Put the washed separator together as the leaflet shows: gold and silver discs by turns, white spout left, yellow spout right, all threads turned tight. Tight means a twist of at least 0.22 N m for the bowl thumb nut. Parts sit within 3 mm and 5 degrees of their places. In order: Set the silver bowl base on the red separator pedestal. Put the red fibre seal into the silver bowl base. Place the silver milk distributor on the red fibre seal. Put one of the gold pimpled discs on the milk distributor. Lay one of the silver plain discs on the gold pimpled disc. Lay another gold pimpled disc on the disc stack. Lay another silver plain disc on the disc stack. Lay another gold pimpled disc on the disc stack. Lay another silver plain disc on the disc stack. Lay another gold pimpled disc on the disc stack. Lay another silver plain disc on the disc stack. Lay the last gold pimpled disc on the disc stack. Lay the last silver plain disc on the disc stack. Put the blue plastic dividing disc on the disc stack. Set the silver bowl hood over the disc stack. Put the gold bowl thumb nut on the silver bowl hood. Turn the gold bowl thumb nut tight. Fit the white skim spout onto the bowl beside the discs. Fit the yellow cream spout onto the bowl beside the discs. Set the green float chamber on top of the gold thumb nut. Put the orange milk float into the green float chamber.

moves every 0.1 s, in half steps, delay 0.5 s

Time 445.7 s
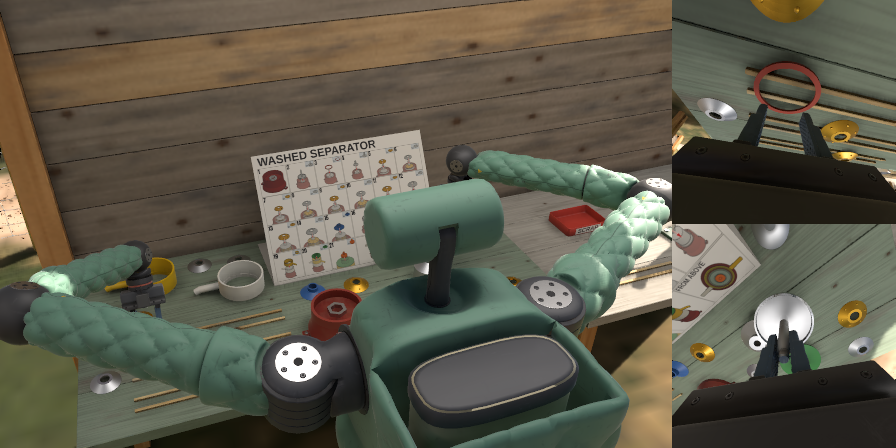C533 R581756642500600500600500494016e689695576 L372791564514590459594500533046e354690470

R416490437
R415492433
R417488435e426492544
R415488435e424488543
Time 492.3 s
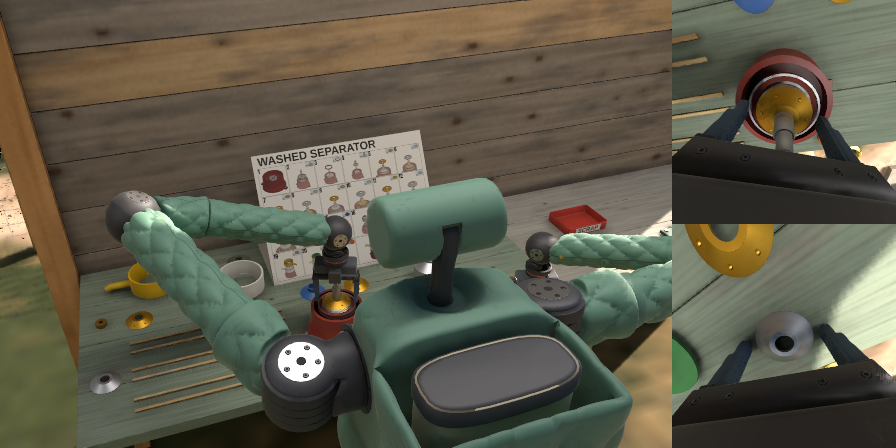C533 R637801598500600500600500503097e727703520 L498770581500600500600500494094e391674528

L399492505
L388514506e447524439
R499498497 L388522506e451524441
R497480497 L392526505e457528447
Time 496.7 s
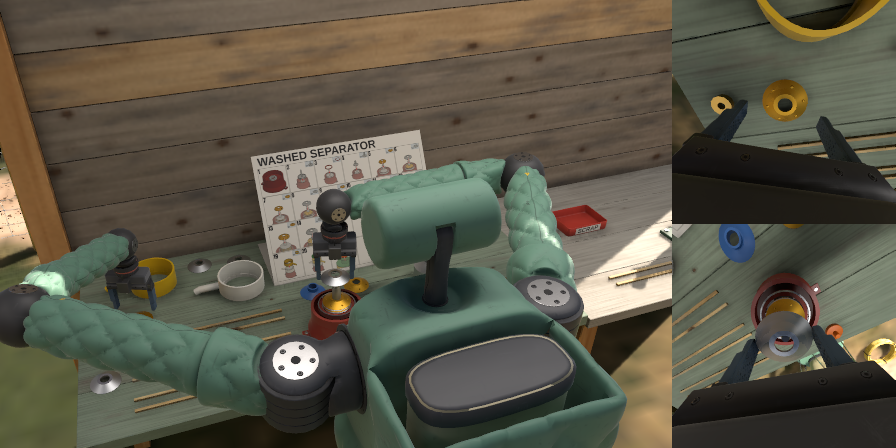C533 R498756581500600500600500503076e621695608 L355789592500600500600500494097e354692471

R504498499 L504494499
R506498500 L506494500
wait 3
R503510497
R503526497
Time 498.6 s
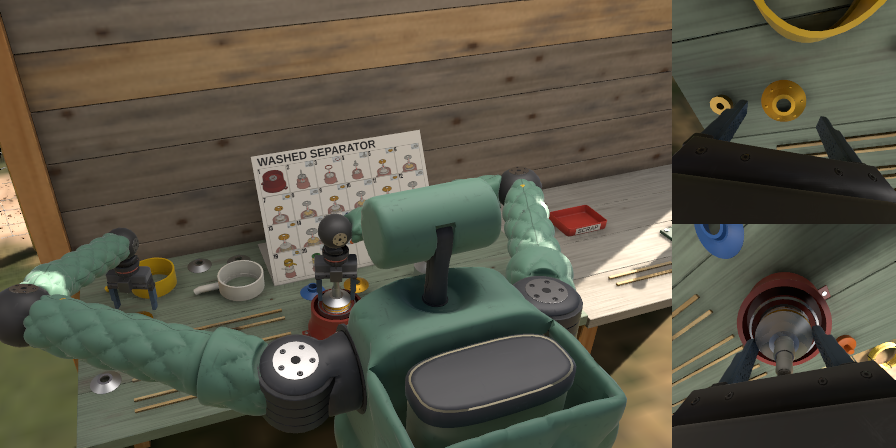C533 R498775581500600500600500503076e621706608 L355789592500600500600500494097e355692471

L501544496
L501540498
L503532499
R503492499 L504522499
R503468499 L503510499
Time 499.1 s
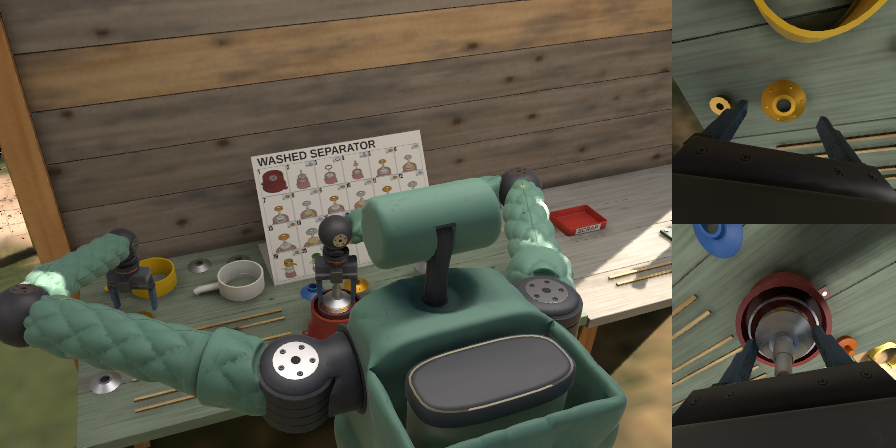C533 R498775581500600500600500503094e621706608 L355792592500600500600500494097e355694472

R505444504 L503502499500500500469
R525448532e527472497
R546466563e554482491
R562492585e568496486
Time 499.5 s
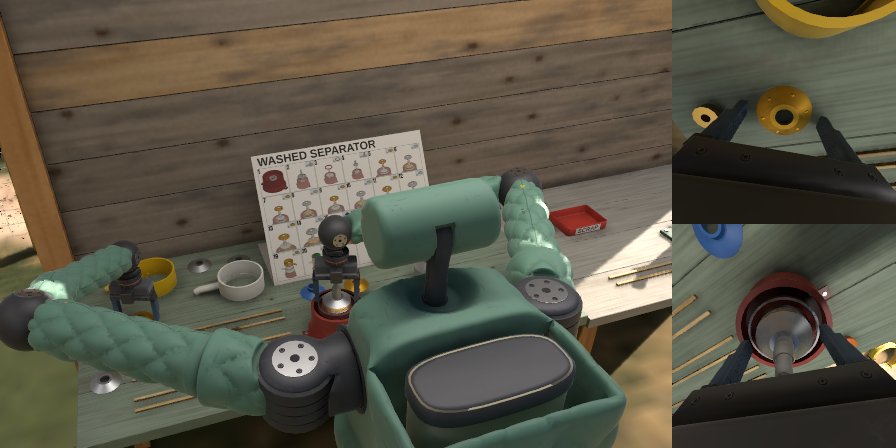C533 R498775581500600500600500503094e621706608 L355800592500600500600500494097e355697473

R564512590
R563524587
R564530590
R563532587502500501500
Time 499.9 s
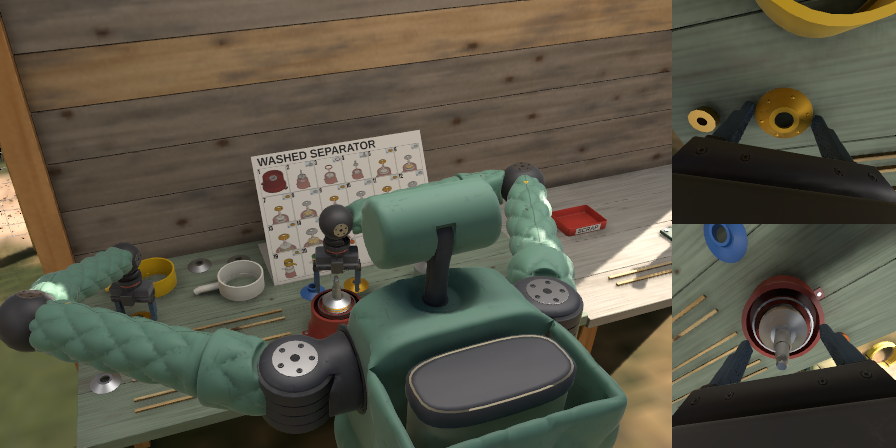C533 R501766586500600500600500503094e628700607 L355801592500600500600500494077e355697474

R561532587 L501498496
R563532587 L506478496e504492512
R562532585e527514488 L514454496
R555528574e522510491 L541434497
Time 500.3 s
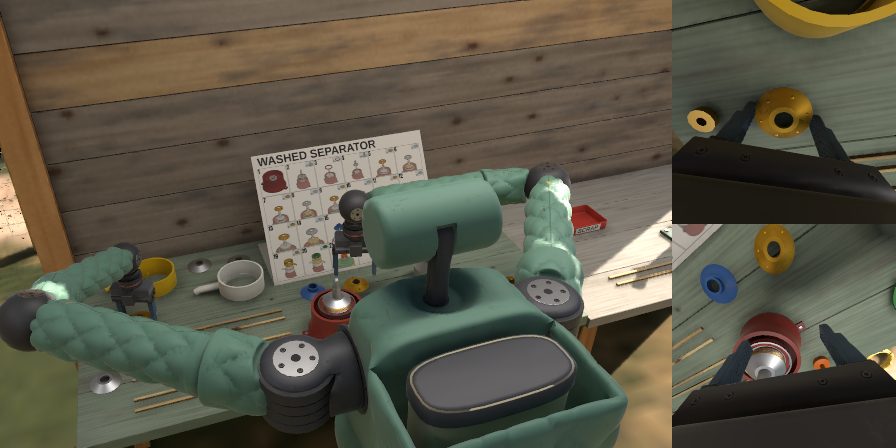C533 R514769605500600500600500503094e642702603 L355801592500600500600500494076e355697473

R552522564 L570428493
R539516547 L588436490
R526510536 L598442492
R512506519 L602454493e509480524
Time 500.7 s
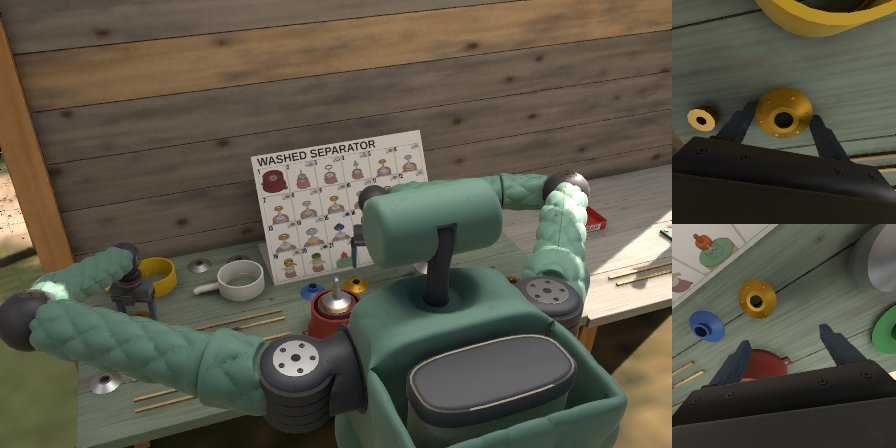C533 R529778626499600500600501503094e652706599 L356797592500600500600500494076e355695472

L604460492e510478527
R503498499 L604462494e512482534
L606462492e512486534
L606462492e514482539
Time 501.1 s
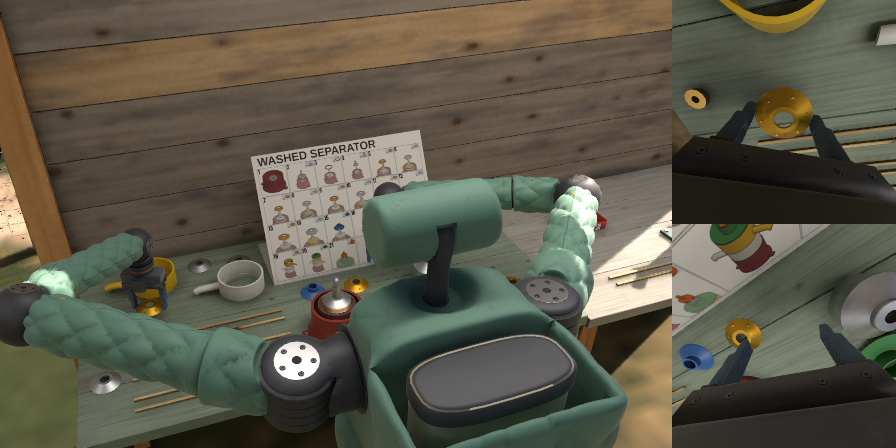C533 R537782637499600500600501503094e656707597 L370785590499600500600501494076e354690470

L604464492
L604464492
L604464492
L604464492e522478552
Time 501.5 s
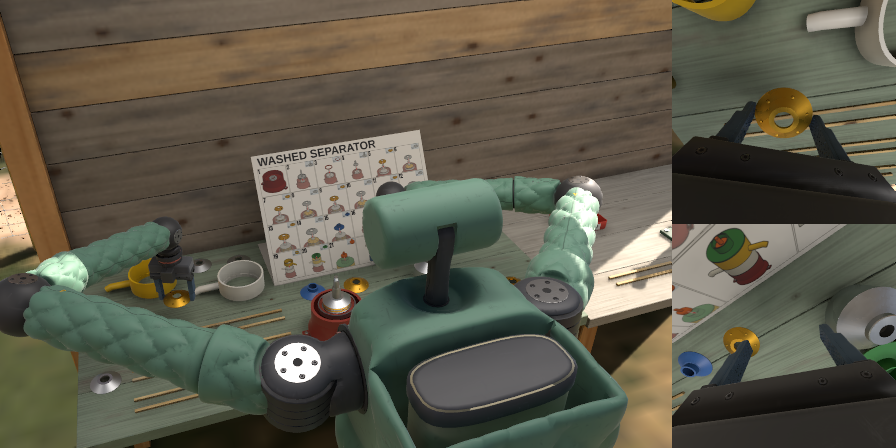C533 R537783638499600500600501503094e656707597 L395776589499600500600501494076e356685473

L607462490e527476558
L607462490e527478558
L606464492e530482561
L604464492e535480565
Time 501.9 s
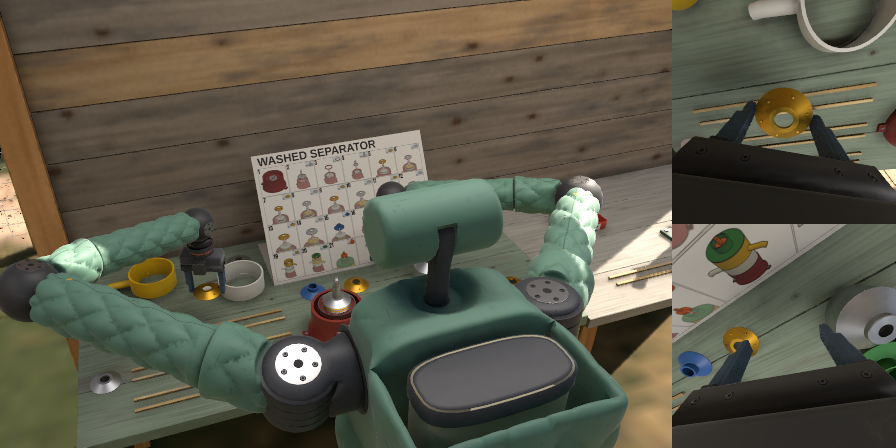C533 R538783638499600500600501503094e656707597 L414770588499600500600501494076e358681479

L604464492e537480566
L607464490e540478567
L605466490e544480568
L603464491e547478567
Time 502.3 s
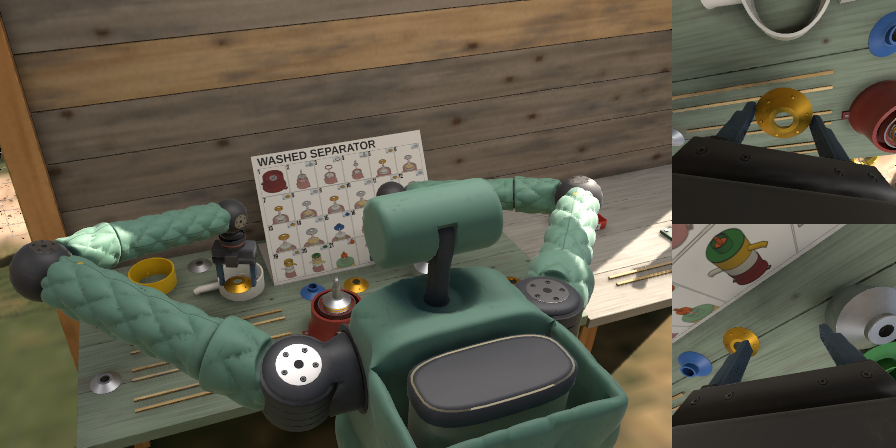C533 R538783638499600500600501503094e656707597 L437763586499600500600501494076e363675489

L603464491
L603470491
L603476491e556486570
L594486490e557488566
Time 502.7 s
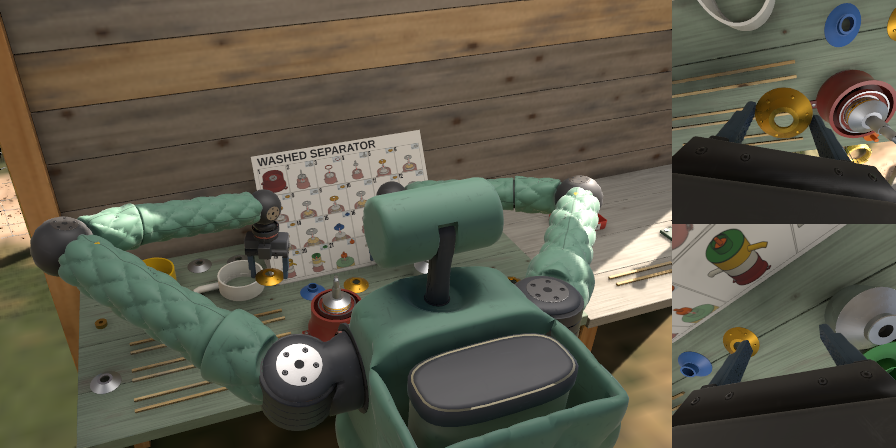C533 R538783638499600500600501503094e656707597 L459756584499600500600501494076e371669501

L584496491e551498560
L564514493e541514552
L540528495e529520540
L517532495
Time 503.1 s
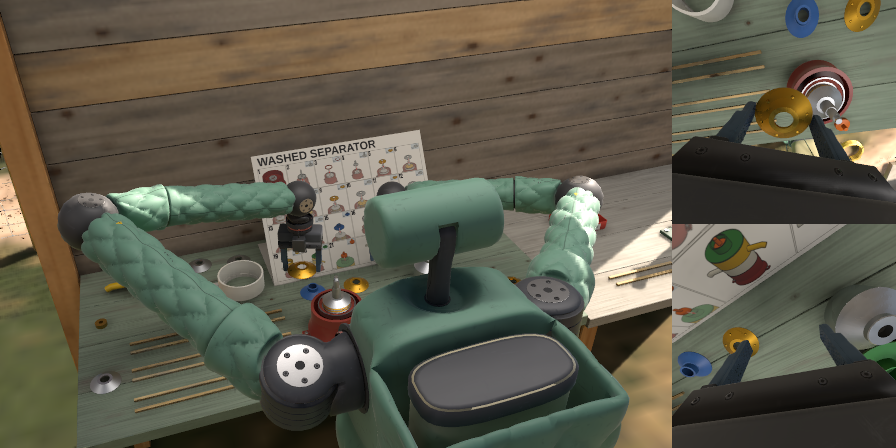C533 R538783638499600500600501503094e656707597 L481750583499600500600501494076e382664515

L503524497
L499512497
hold
hold
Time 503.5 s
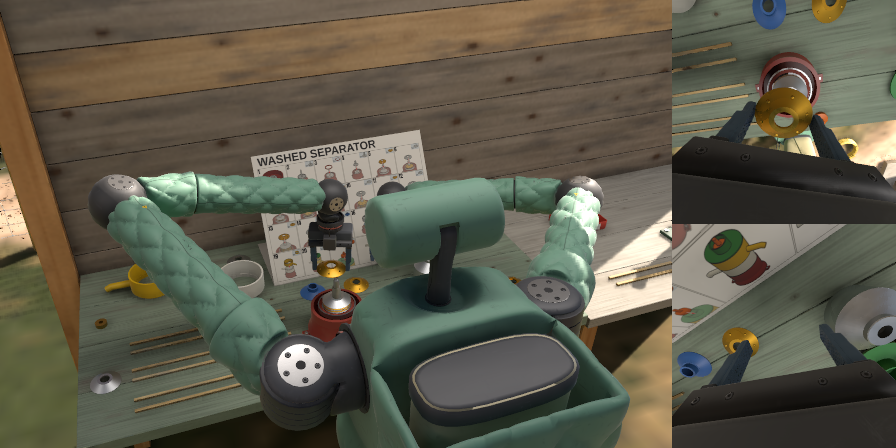C533 R538783638499600500600501503094e656707597 L497751582499600500600501494076e391663525

L501498498
hold
hold
hold
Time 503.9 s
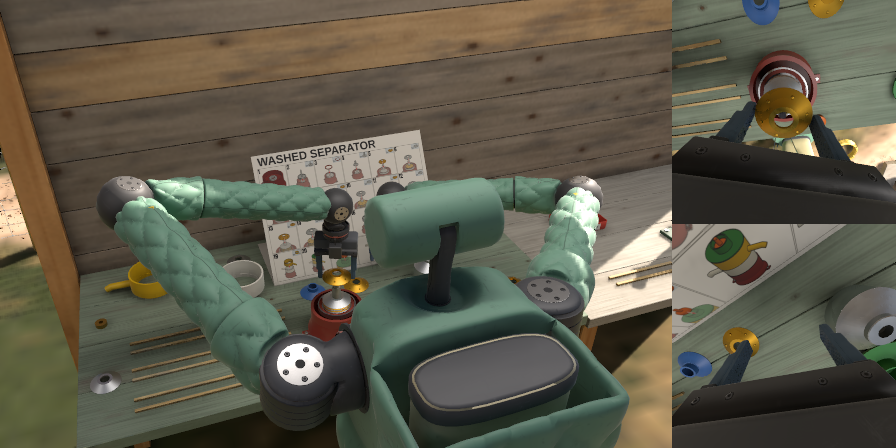C533 R538783638499600500600501503094e656707597 L498756582500600500600500494076e391665526

hold
R499496497
R497496497 L495498496
R495496496
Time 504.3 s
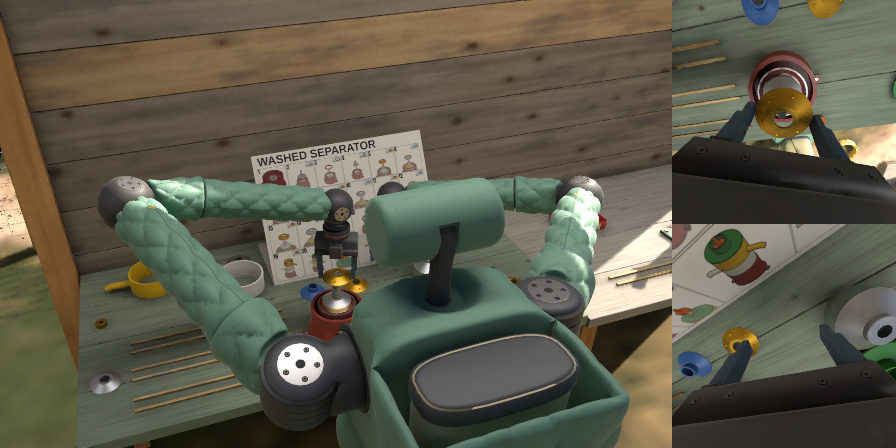C533 R538783638499600500600501503094e656707597 L499756582499600500600501494076e391665526

hold
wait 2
L499510496
L499526496
L498540495
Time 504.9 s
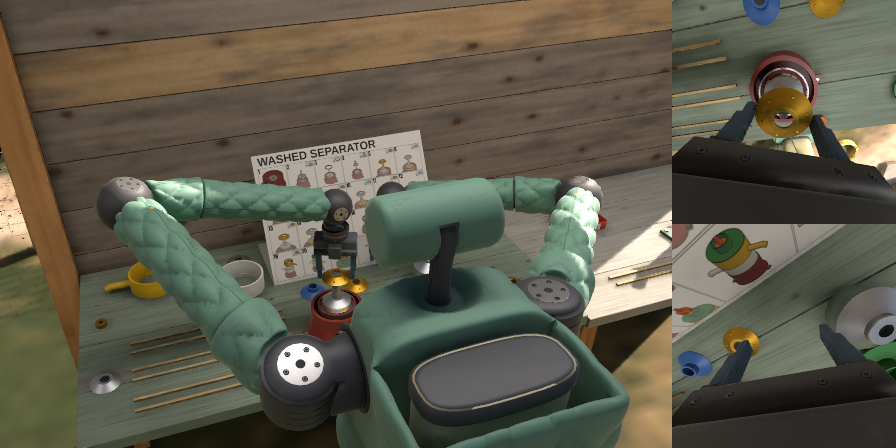C533 R537783638499600500600501503094e656707597 L498756582499600500600501494076e391665526

L497546497e507532517
L499550497e507530517
L501548498
L499540497
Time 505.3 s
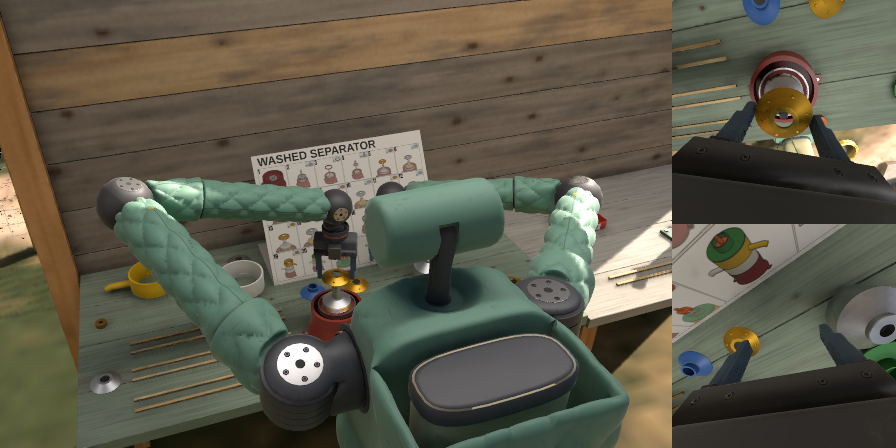C533 R537783638499600500600501503094e656707597 L498759582499600500600501494076e391667526

L499530497
L499516497
hold
hold
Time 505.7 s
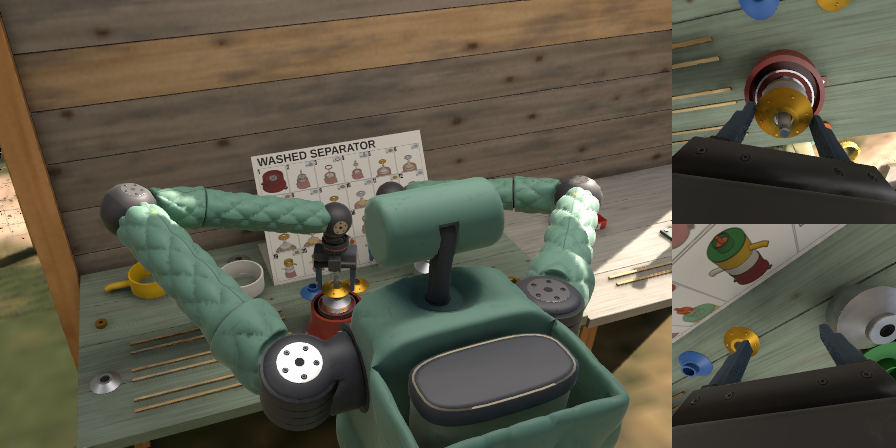C533 R537783638499600500600501503094e656707597 L498770582499600500600501494076e392672529

L499496497500500500518
hold
hold
hold
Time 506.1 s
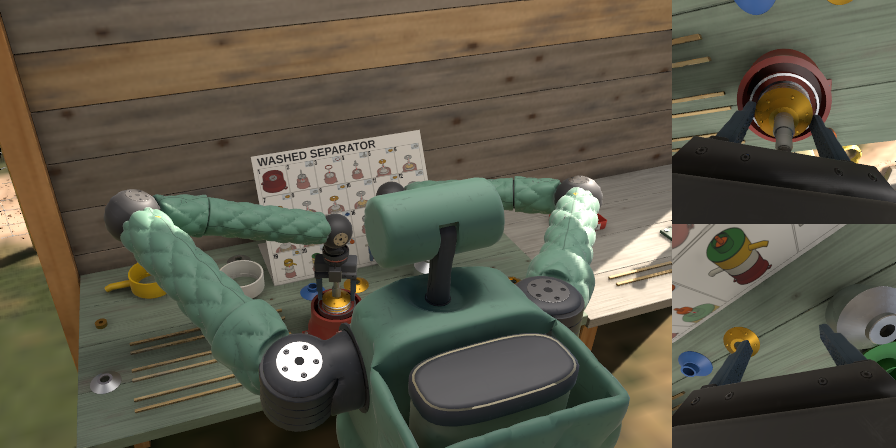C533 R537783638499600500600501503094e656707597 L498774582499600500600501494076e392675530

L499492497
L499470497
L499444497e502476494
L492418504500504500500e498464487
L482406511500510500500e491464478
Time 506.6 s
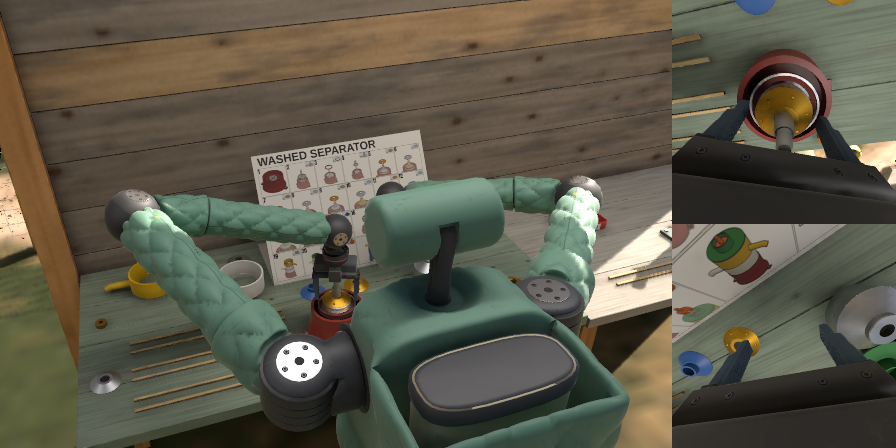C533 R537783638499600500600501503094e656707597 L498774582499600500600501494094e392675530

L459412526500516500500e481474470
L439432542500518500500e473488467
R498496499 L425462552500520500500e473508474
L416486560500522500500e475522481
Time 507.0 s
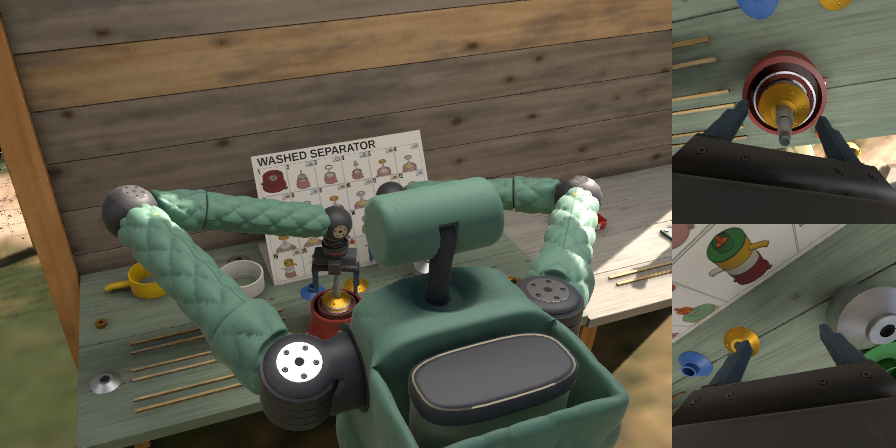C533 R537783638499600500600501503094e656707597 L497764582499600500600501493094e391669527

L411504562500522500500e477530486
L414514559500522500500e484532492
L417520558502522501500e488536498
L416522560502522501500e492536504
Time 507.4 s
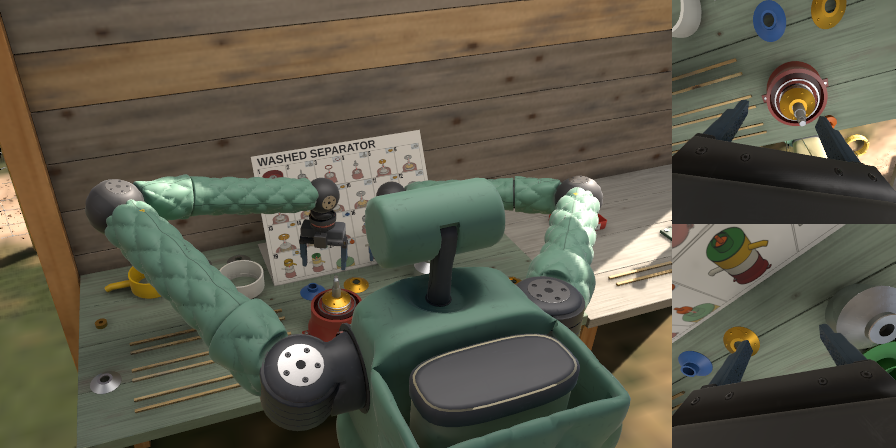C533 R537783638499600500600501503094e656707597 L486750590500600500598500480094e386665519

L418524559502520501500e497536509
L420528561501520503500e500538513
L420528561501522503500e506536519
L419530563500522500500e509536522
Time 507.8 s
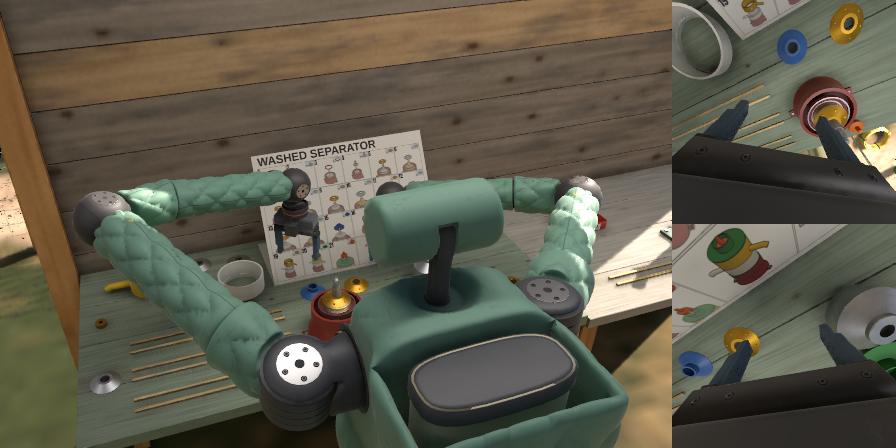C533 R537783638499600500600501503094e656707597 L468753604500600500593500464094e381670516

L423530564500522500500
L427532566502522501500
L427536570502522501500
L431536571502522501500e531540545
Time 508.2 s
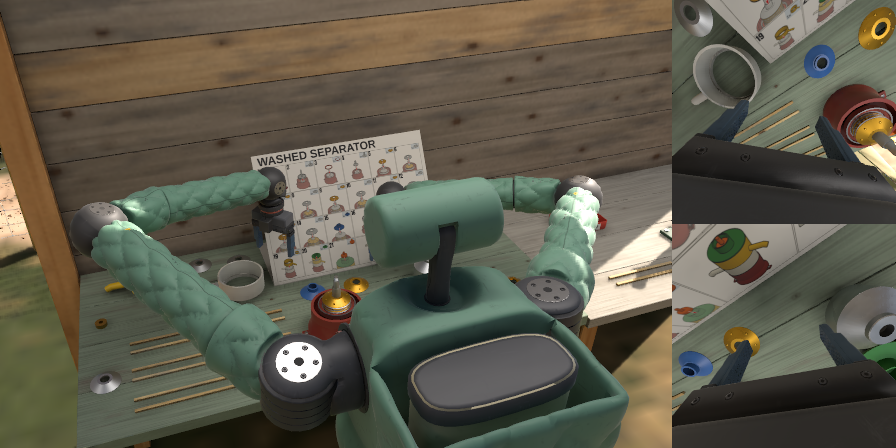C533 R537783638499600500600501503094e656707597 L448760619500600500585500447094e379676516

L437542573502522501500
L447544573502520501500
L454552577502520501500
L465554577502522501500e566558572
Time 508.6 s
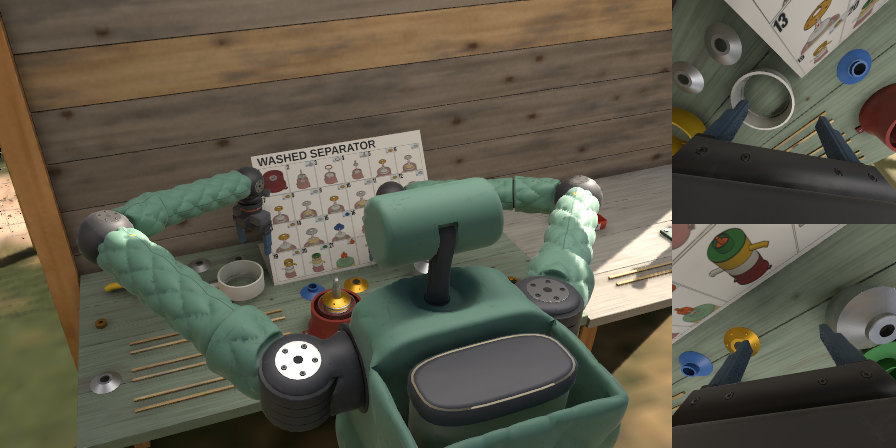C533 R537782638499600500600501503094e656707597 L434766632500600499577500436094e381683520

L475552567501520503500
L480546552501514503500
L488540534502510501500
L492528518
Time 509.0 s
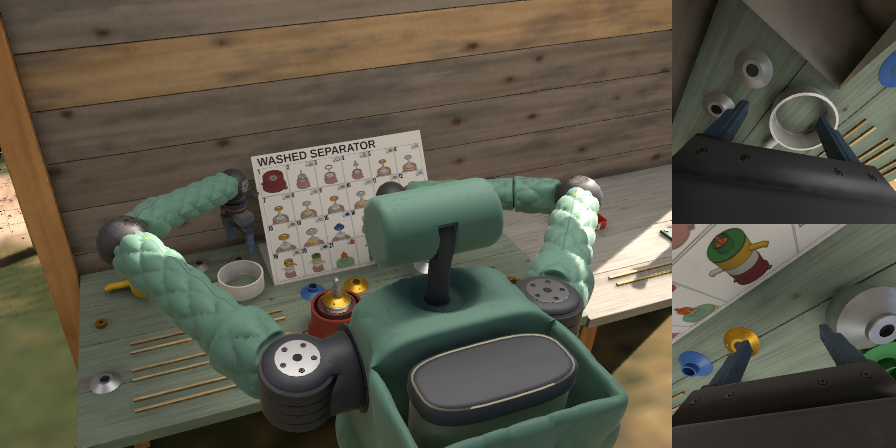C533 R537782638499600500600501503094e656707597 L422776649500600499566499425094e388692529

L497514508
hold
L501498498
hold
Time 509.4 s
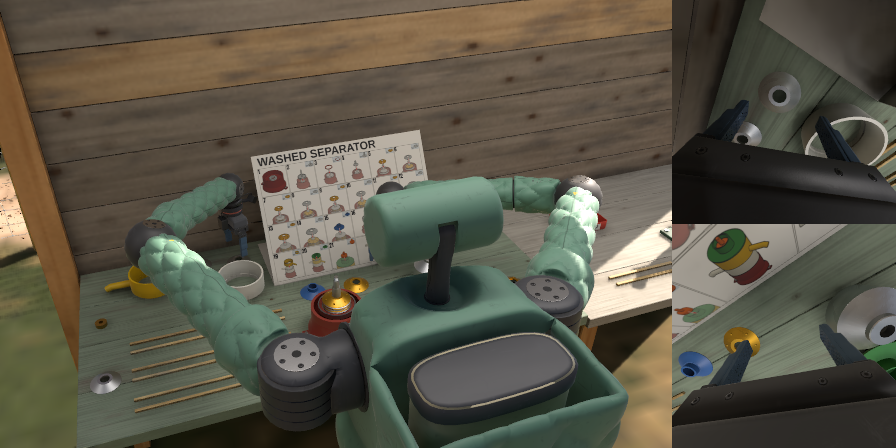C533 R537783638499600500600501503094e656707597 L417787661500600499557499418094e397700538

hold
hold
L503514497
L508532496
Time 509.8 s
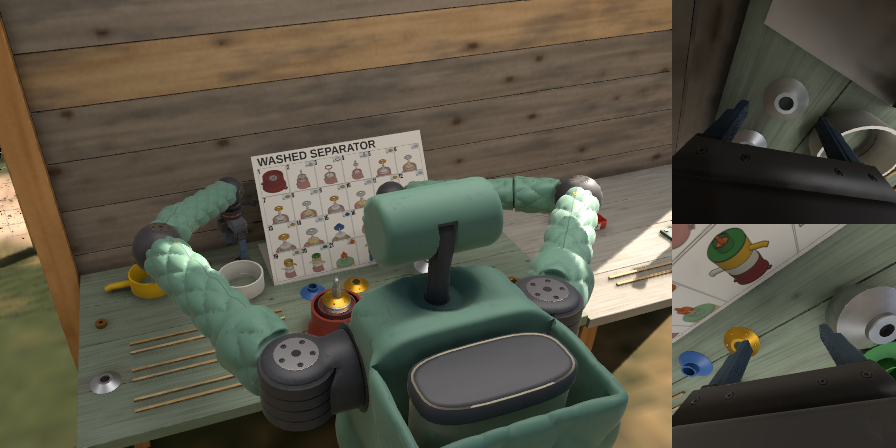C533 R537782638499600500600501503094e656707597 L417789662500600500556500417094e398702539

L506544496e530538523
L501540496
L501532498
L499522497
L499510496
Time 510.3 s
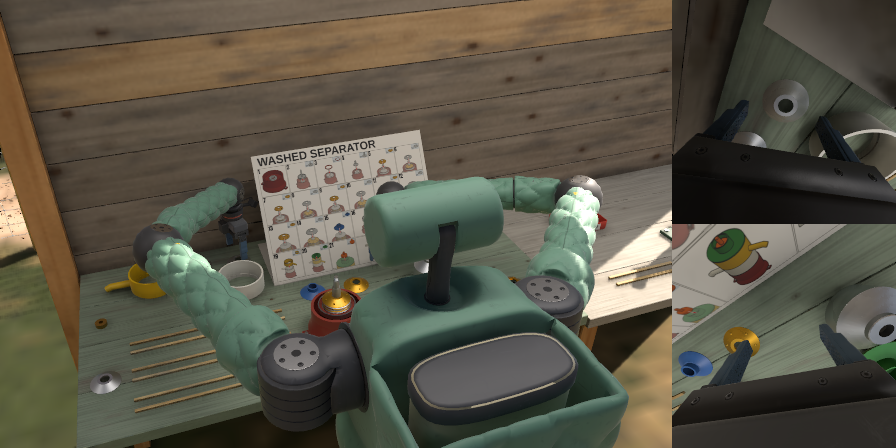C533 R537783638499600500600501503094e656707597 L418795662500600500556500417094e399704540

L499502496
L499502496502500501503
L499502496502500501503
hold
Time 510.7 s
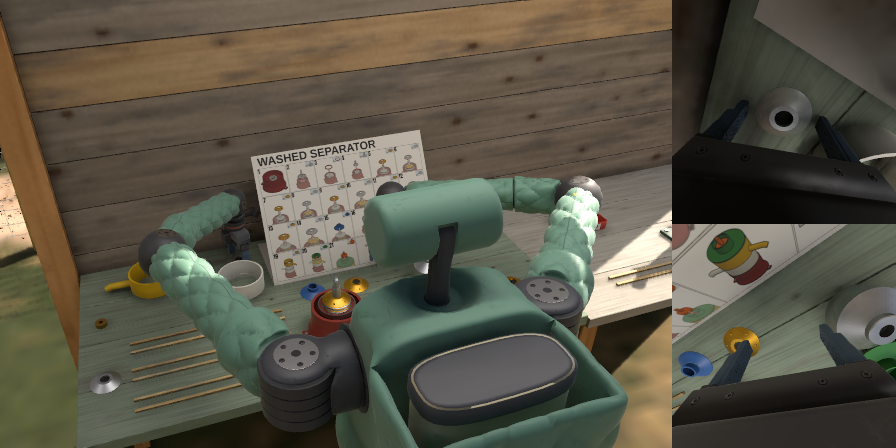C533 R537783638499600500600501503094e656707597 L418801662500600500556500417094e401708540

L499502496500500500470
hold
hold
hold
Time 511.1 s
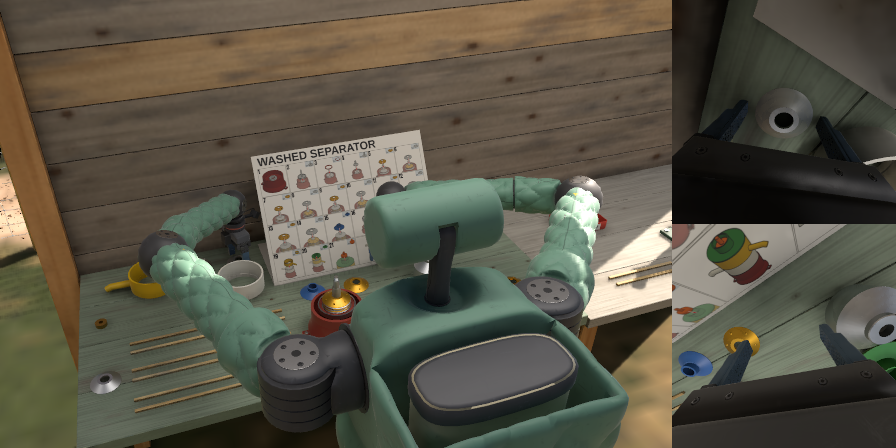C533 R537783638499600500600501503094e656707597 L418801662500600500556500417097e400708540

L499498497
L499478496
L500452494
L500420487e500468500
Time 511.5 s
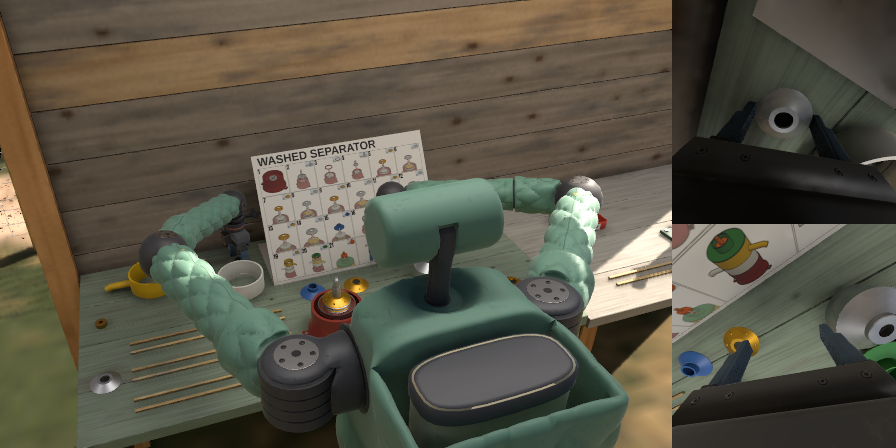C533 R537783638499600500600501503094e656707597 L418801662500600500556500417076e401708540

L502402475e491456495
L502398458e477450480
L505412438
L503430418
L507448407
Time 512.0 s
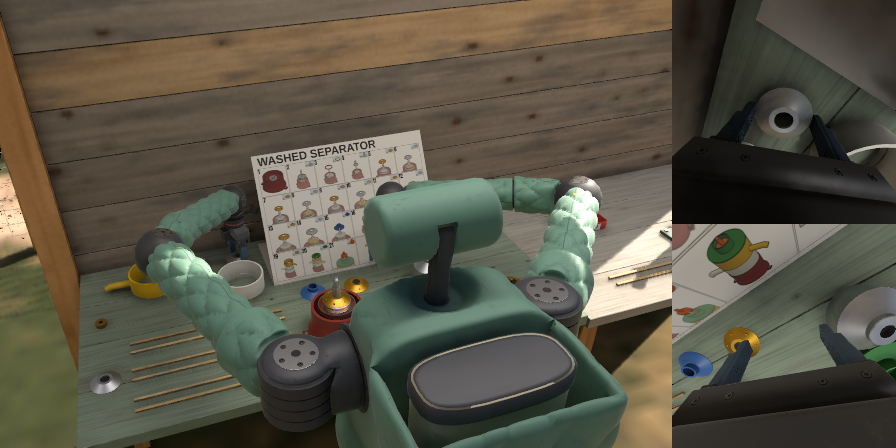C533 R537783638499600500600501503094e656707597 L418790661500600500556501417076e398703538

L519464401e456480449
L534468402e465476454
L553470408e476482466
L565470417498496499500e484490478
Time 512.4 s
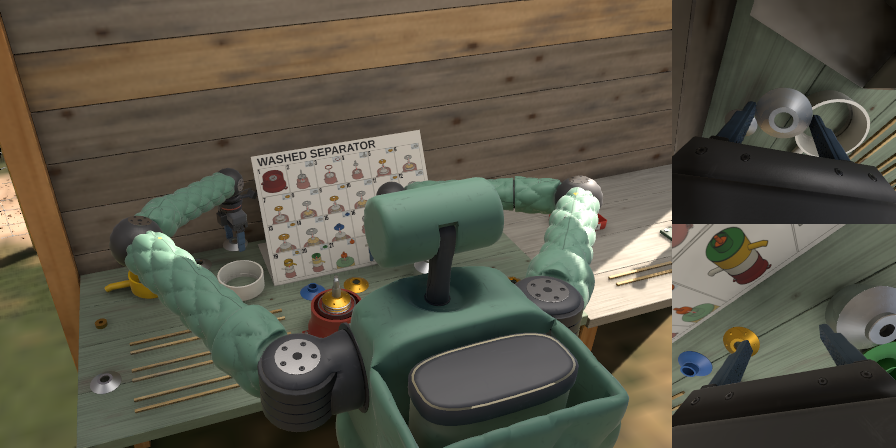C533 R537782638499600500600501503094e656707597 L419774649499600501556501417076e387691528

L575470424498484499500e492488487
L580470428498472499500e499484496
L584468434498466499500e507482505
L587468437498466499500e511482510
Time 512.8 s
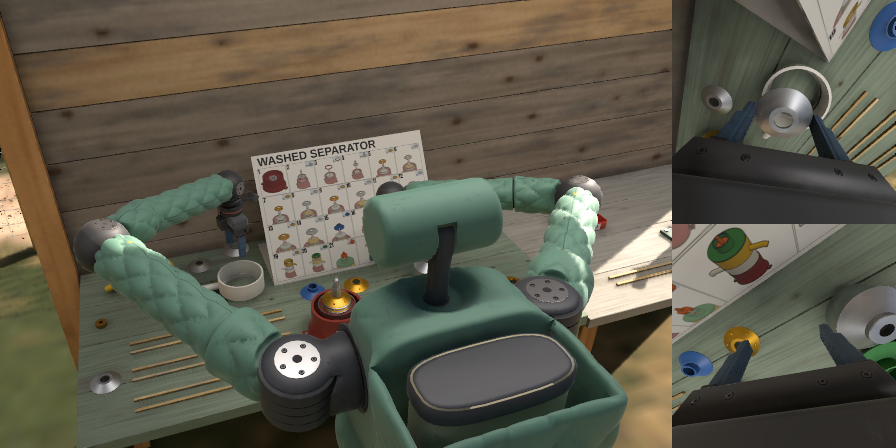C533 R537782638499600500600501503094e656707597 L427766627499600501556501417076e376684514

L589470440498466499500e513482513
L590468442501464498500e517482519
L591470445501464498500e521482524
L593470445500466500500e524480527
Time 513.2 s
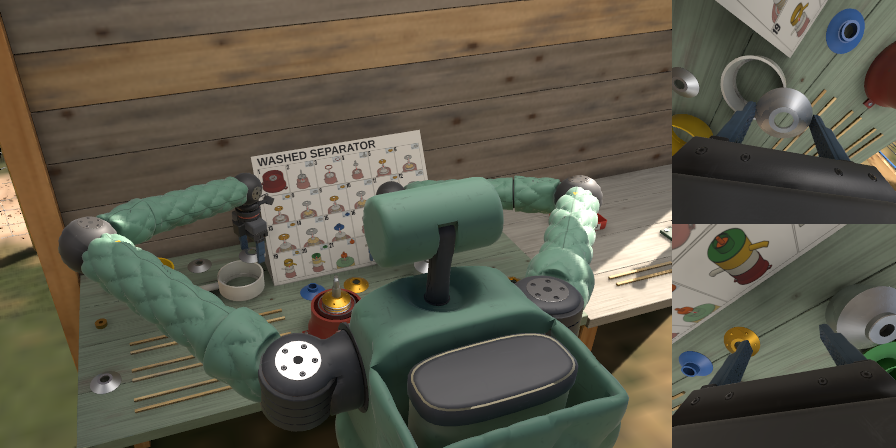C533 R537783638499600500600501503094e656707597 L442761614499600500570501428076e374678510

L593470445498466499500e527480531
L592472447499466497500e533480535
L592476449501466498500
L592482447500466500500
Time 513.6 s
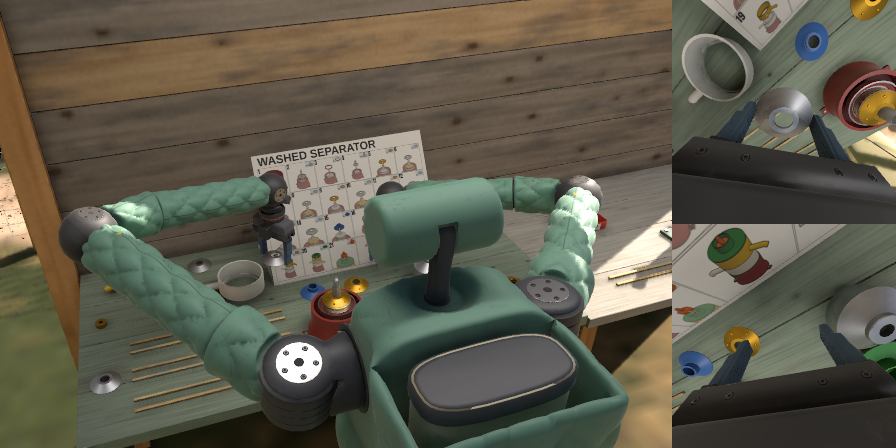C533 R537782638499600500600501503094e656707597 L463754601499600501588501452076e376672511

L582492452500470500500
L571500459498474499500e536492538
L552516467499480497500
L533528478501486498500
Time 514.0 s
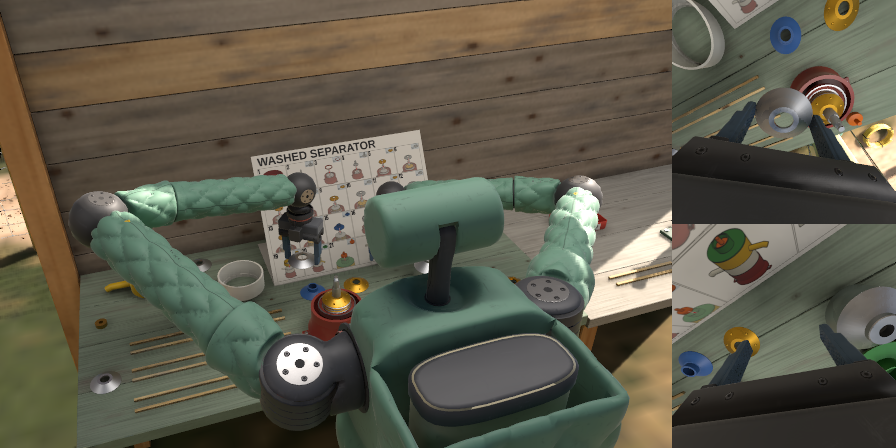C533 R537782638499600500600501503094e656707597 L481750591500600501596501472076e382666516

L515534486
L504526495
L499514496
hold
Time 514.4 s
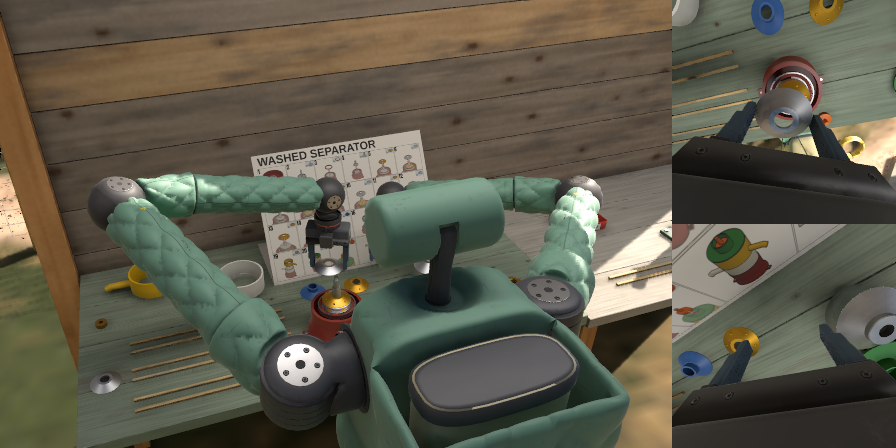C533 R537783638499600500600501503094e656707597 L496750583499600500600501491076e389663523

hold
hold
hold
L497510501
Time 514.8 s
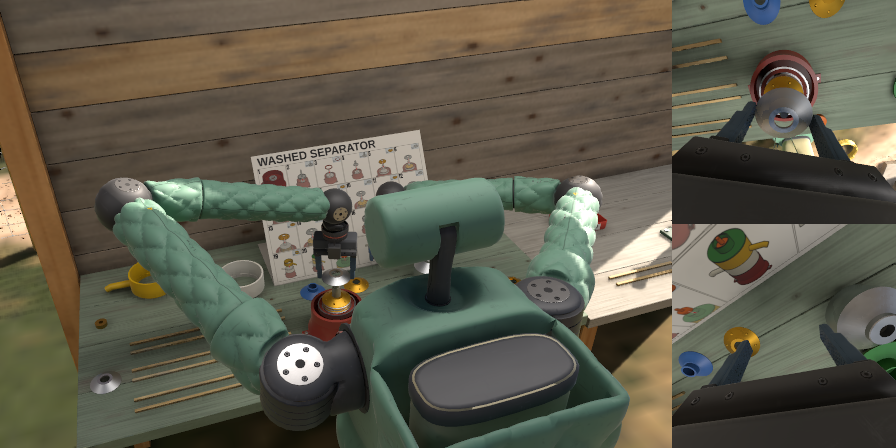C533 R537783638499600500600501503094e656707597 L498756581500600500600500494076e390666525

L497524501
L498536499e507524515
L498542499
L499544497
L501546496
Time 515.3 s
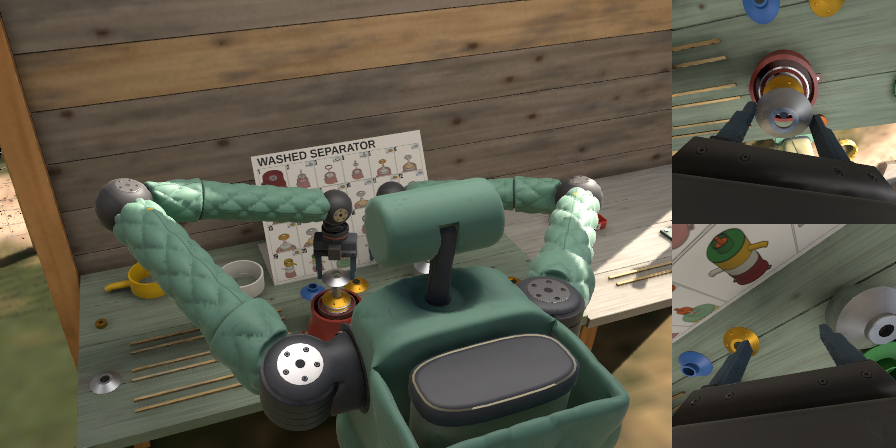C533 R537782638499600500600501503094e656707597 L498756581500600500600500494076e390667526

L499538497
L499528497
L499514497
hold
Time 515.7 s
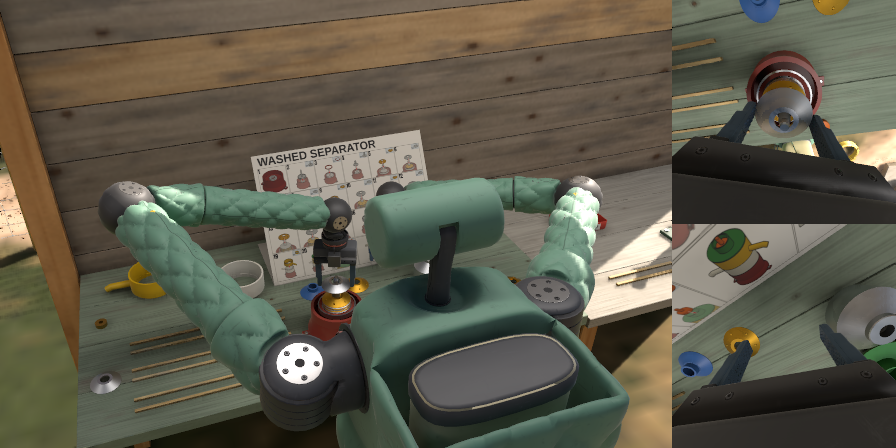C533 R537783638499600500600501503094e656707597 L498766582500600500600500494076e391671528

hold
L499498497500500500518
hold
hold
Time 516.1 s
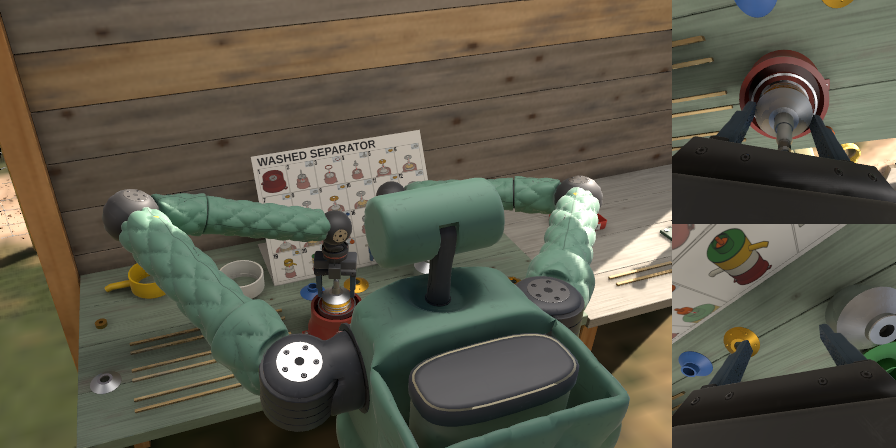C533 R537783638499600500600501503094e656707597 L498773582500600500600500494076e391675529

hold
hold
hold
hold
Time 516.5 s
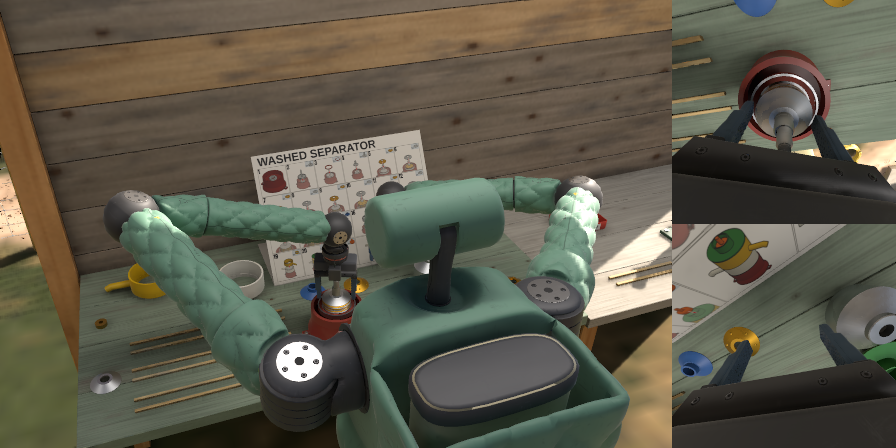C533 R537782638499600500600501503094e656707597 L498773582500600500600500494094e391675529

hold
L499492497
L499468497e504486499
R495498496 L497444503e502472494
R478504490 L481436525
R455512482 L459446551
R432520476 L441474573
R419526472 L433500583500500500503e497522503
R415534471 L426514578e497524503
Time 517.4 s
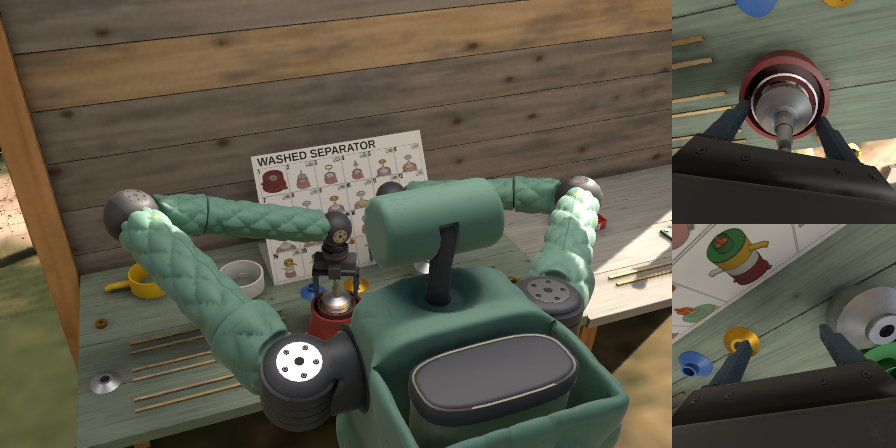C533 R537783638499600500600501503094e656707597 L498767582500600500600500494094e391671528

R421536471e420524523 L422516573e492526499
R445544477 L416516566e487530495
R471548486 L411516560e490532499
R492542493 L410518558e490534499
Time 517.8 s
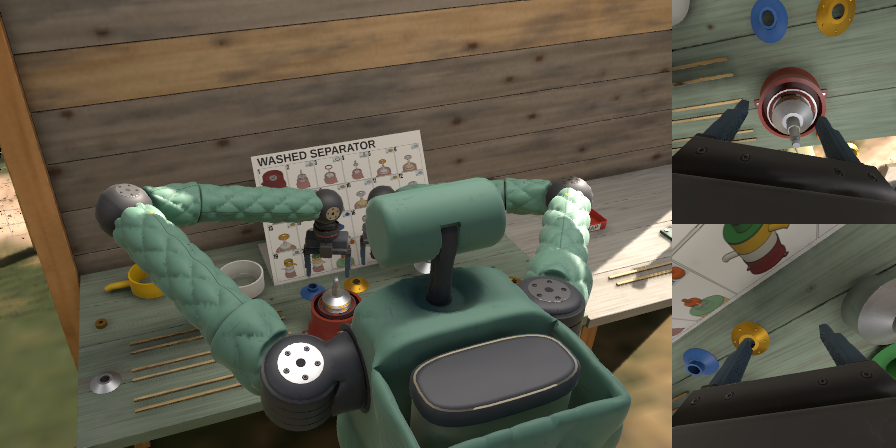C533 R524787634500600500600500503094e645710601 L487762597500600500600500494094e389671525

R497528497 L408518557e492532499
R498514499 L405518556e495532502
R501504498500500500472 L406518552e498532506
L404518551
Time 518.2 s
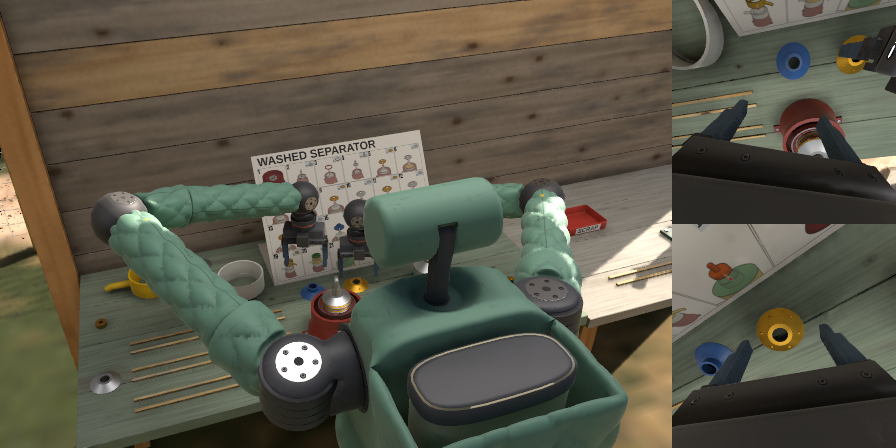C533 R513796630500600500600500503094e634714604 L472765610500600500600500494097e386675523

L405518550
L403518549
L403518549e511532518
L405516548e516528522
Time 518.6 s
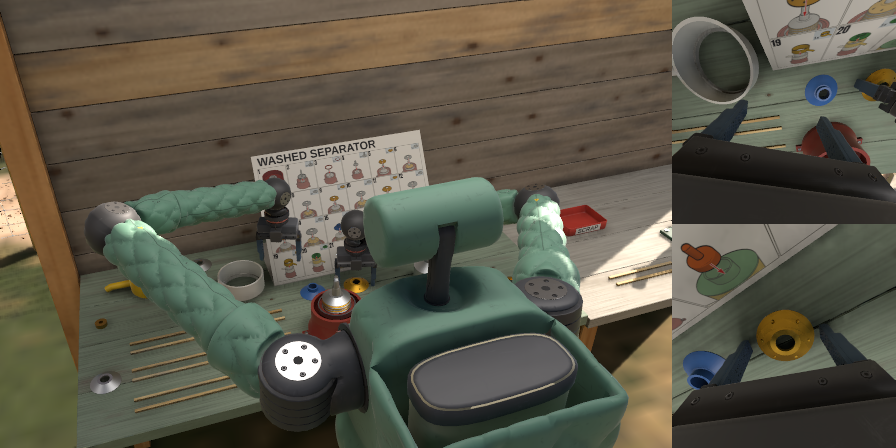C533 R512801630500600500600500503095e633716605 L452770623500600500600500494097e383680521

L406516546e518536527
L406518546e521542531
R501498498 L403518547e526542534
R501478498 L406522546e532548541
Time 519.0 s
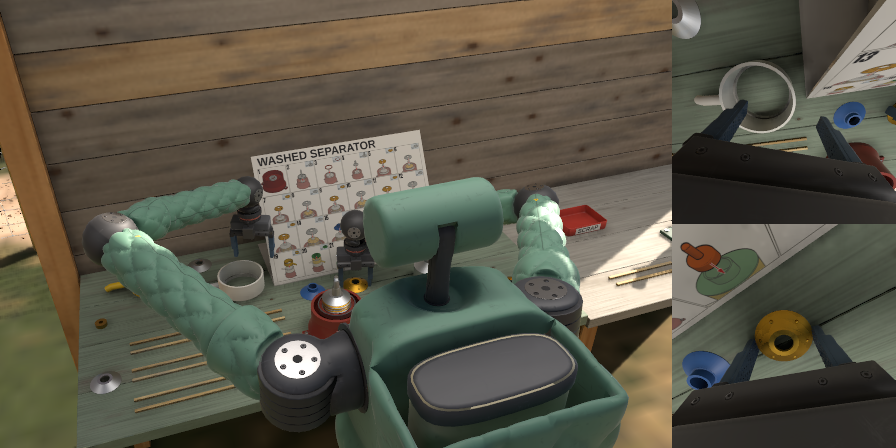C533 R512801630500600500600500503075e633716605 L431774634500600500600500494097e382685521

R501454496 L408524545e539550545
R500424494 L422526536e542552549
R498404487 L436526531e545550547
R495392477 L457526521
